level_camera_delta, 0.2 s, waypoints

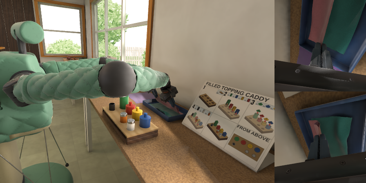R 258 373 969, 47 85 24, -75 52 -40, 2. L 164 373 1146, 47 85 25, -76 53 -39, 2. Base. Camera 1235, 1 29 96, 100 -5 0

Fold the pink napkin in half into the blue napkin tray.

R487518492502500498498 L486518494498500504498 B500500500
